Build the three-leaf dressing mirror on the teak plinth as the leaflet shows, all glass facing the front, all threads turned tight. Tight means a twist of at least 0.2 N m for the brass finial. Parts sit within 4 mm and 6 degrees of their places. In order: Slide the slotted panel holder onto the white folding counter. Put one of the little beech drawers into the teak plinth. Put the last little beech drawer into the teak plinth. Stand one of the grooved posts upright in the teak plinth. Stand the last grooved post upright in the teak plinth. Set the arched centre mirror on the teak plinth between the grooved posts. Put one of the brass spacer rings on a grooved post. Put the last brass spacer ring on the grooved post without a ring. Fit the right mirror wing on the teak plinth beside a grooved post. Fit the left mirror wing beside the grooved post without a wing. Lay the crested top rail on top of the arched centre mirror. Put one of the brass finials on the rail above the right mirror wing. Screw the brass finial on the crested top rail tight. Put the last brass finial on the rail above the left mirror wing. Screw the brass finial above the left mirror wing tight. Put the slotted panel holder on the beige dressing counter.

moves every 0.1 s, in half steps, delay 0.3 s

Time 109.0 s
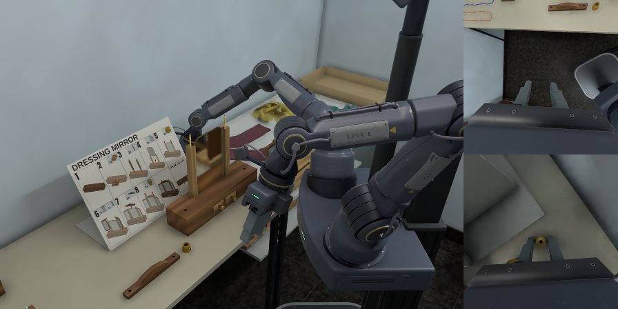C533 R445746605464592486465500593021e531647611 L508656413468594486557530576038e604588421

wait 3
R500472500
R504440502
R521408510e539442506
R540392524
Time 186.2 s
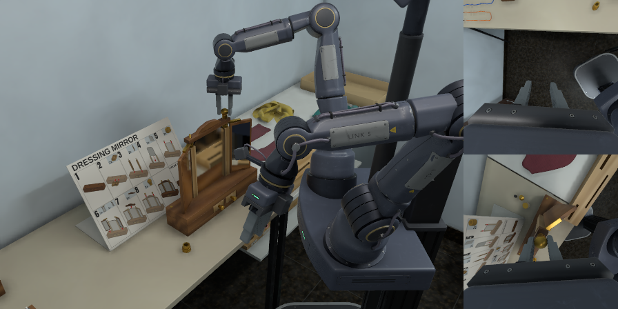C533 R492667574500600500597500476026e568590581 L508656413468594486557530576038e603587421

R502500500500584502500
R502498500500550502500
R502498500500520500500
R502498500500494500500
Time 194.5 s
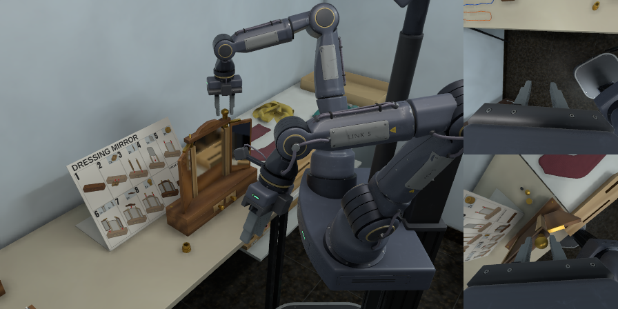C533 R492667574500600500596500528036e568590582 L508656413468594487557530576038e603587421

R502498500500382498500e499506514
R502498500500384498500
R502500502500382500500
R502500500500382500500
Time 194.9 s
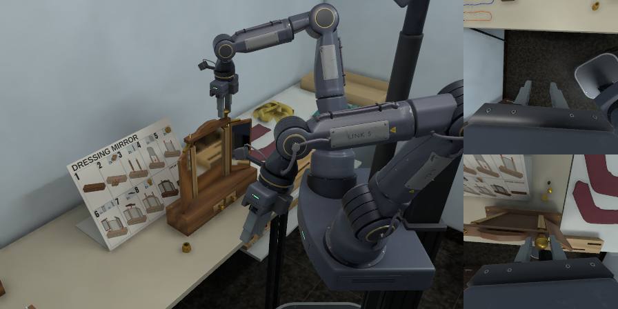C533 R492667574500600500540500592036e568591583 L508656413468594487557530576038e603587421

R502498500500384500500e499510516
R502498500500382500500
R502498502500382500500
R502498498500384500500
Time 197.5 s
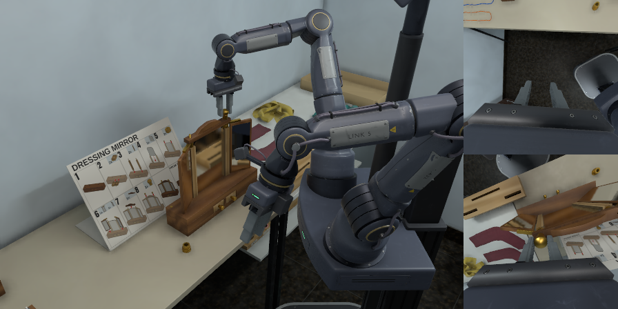C533 R492667574500600500416500446026e566599595 L508656413468594486557530576038e603587421

R502500500500610500500
R502500500500610500500
R500500500500612500500
R500500500500610500500e499496492
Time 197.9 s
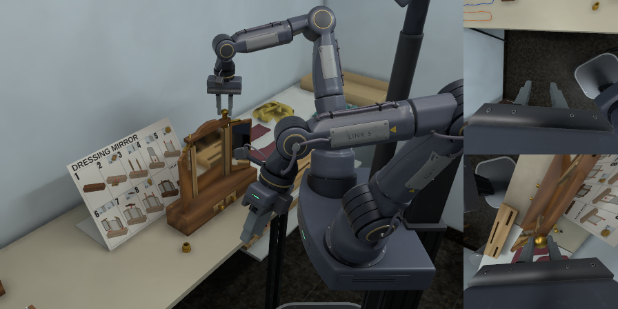C533 R492667574500600500402500519026e567595590 L508656413468594486557530576038e603587421

R502500500502610500500
R502500500502608500500
R500500500500610500500
R500500500500608502490
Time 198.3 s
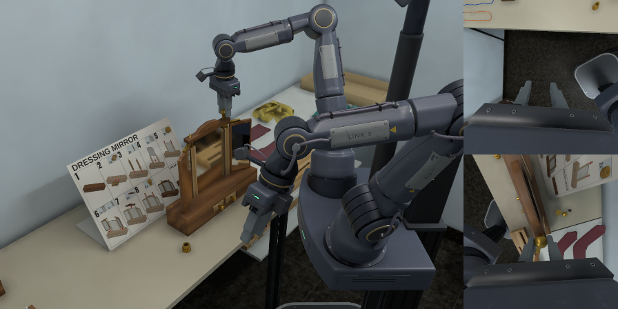C533 R492667574500600500447500585026e567593587 L508656413468594486557530576038e603587421

R502500500502608502500
R502500500500608500500
R502500502500612500500e500500498
R502500500500608500500
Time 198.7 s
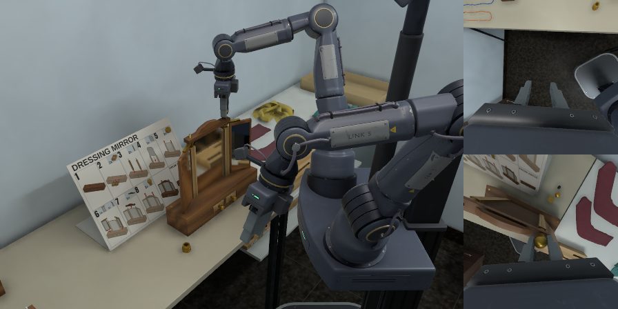C533 R492667574500600500527500596026e567591584 L508656413468594486557530576038e603587421

R502500500500602500500
R502500500500592500500
R502500500500586500500
R502500500500584500500
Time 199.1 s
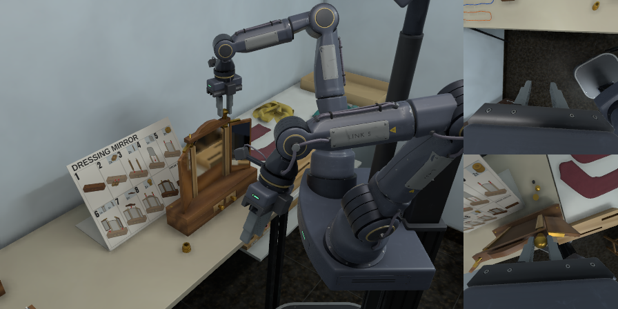C533 R492667574500600500588500547025e568591583 L508656413468594486557530576038e603587421

R502500500500580500500
R502500502500580500500
R502500502500576500500
R502500500500570502500
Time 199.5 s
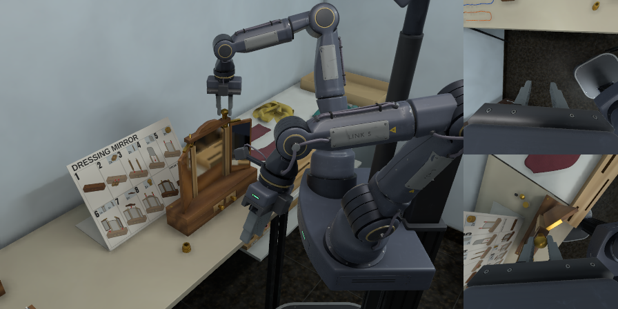C533 R492667573500600500599500484025e567590581 L508656413468594486557530576038e603587421

R500500500500566502500
R502498500500558500500
R502498500500536500500
R502498500500516500500
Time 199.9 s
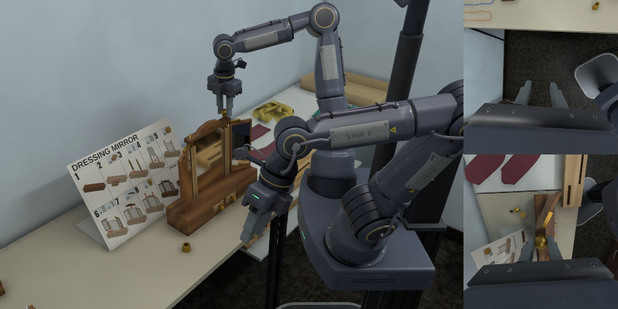C533 R492667574500600500576500435026e568590580 L508656413468594486557530576038e603587421

hold
hold
R502498498500500500500
R502498498500498500513
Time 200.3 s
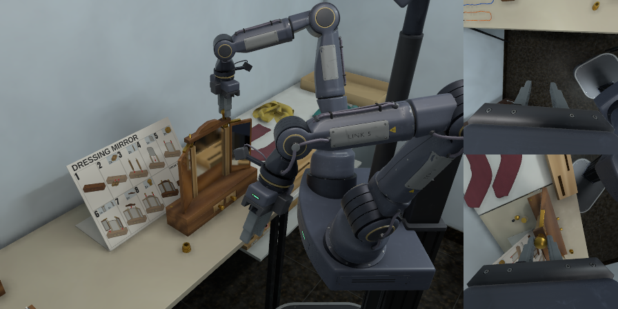C533 R492667574500600500556500417025e568589580 L508656413468594486557530576038e603587421

hold
hold
R502498498
hold
hold
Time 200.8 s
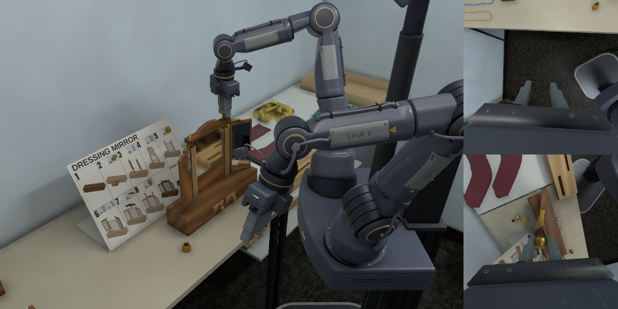C533 R492667574500600500556500417027e567589580 L508656413468594486557530576038e603587421

R504472500500498500506
R500446502
R490442517500490500500
R475454536500482500500e482510518
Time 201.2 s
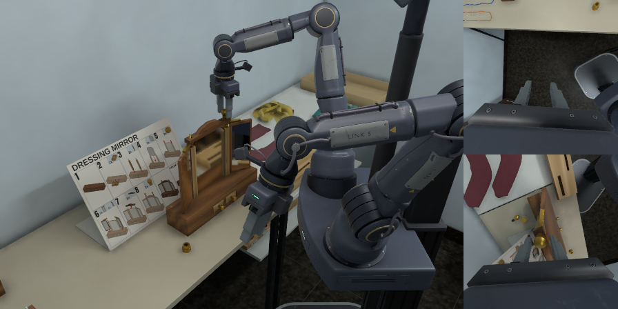C533 R492667573501600500557500418044e567589580 L508656413468594486557530576038e603587421

R458486564500472500500e463522532
R447520583500464500500e446534541
R445550583500458500500
R449568577502454500500
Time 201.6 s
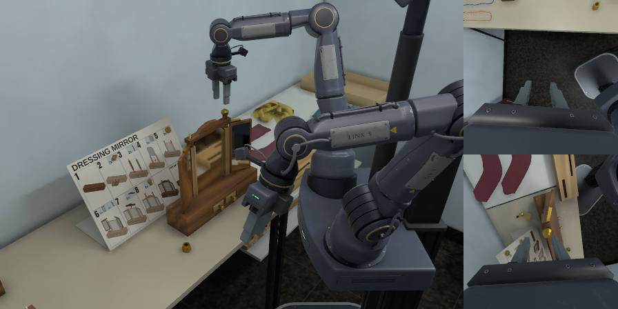C533 R488656579500600500565500424044e567590581 L508656413468594487557530576038e603587421

R460582562502452502500
R470594545500452502500
R483604530500450502500
R491608515500450500500e475542536
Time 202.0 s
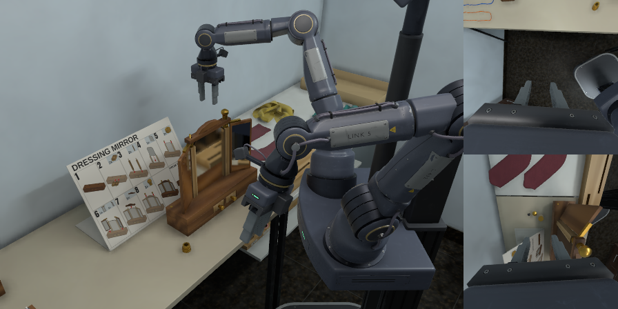C533 R476667596501600500585499448044e555598590 L508656413468594487557530576038e603587421

R499612506502450500500e477544536
R502612500500454502500e479546532
R502612498500456502500e477550528
R502614500500458500500e473554529
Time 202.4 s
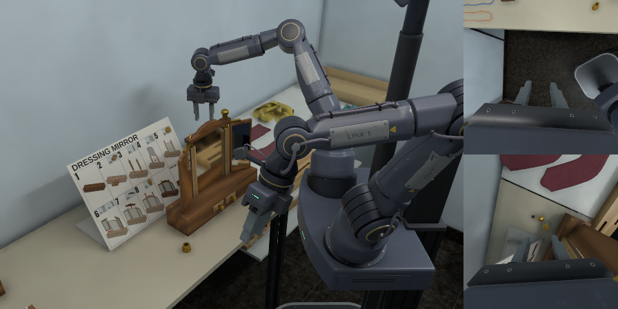C533 R472694602501600500599499488044e546610600 L508656413468594486557530576038e603587421

R502610500500464500500e470556525
R502598500500472502500e474552521
R504576498500482502500e479542514
R504548498e485528509
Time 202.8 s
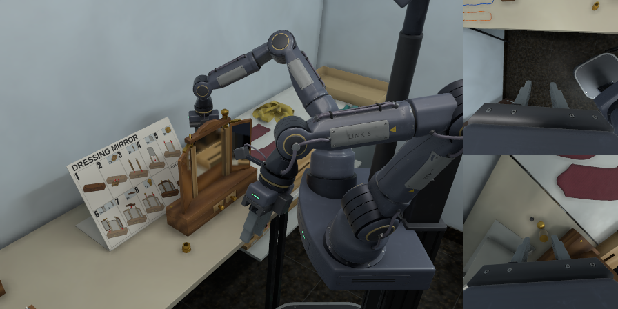C533 R472716602501600500599499515044e542618604 L508656413468594486557530576038e604587421

R502522498502498500500
hold
R500498500
hold
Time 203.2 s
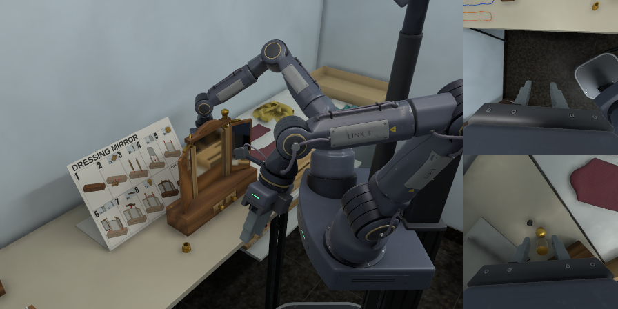C533 R473731602500600500596500526044e537628608 L508656413468594486557530576038e604587421

R502502500
R502526498
R502550498498500502500
R502556498
R502548498
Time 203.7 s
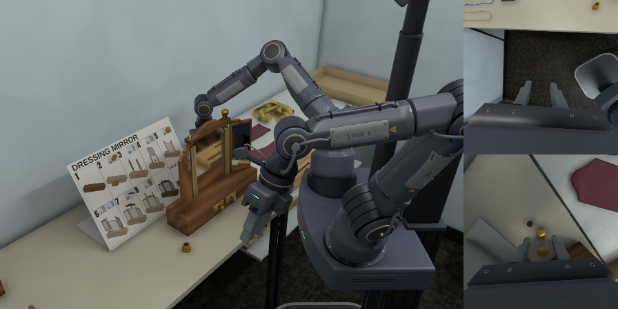C533 R472731602500600500596500527044e537628608 L508656413468594486557530576038e603587421

R502526496
R502508498
hold
hold
